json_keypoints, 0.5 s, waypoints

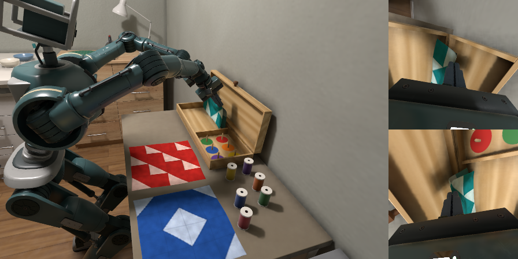R 662 8 938, 61 1 -79, -79 -2 -61, 2. L 656 196 939, 62 0 -79, 79 1 62, 2. Base. Camera 249 -860 1354, 28 82 -51, 95 -29 5
{"right": {"points": [588.4, 7.3, 1032.7, 670.4, 8.2, 944.4, 653.2, 7.7, 931.1]}, "left": {"points": [582.0, 195.4, 1033.4, 664.7, 195.7, 945.8, 647.5, 195.6, 932.3]}, "base": [0.0, 0.0, 0.000]}

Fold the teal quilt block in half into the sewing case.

{"right": {"points": [577.4, 6.5, 1020.4, 658.6, 7.4, 931.5, 642.8, 6.9, 919.3]}, "left": {"points": [571.5, 194.8, 1021.1, 653.5, 195.1, 932.9, 637.8, 194.9, 920.6]}, "base": [0.2, 0.0, 0.000]}
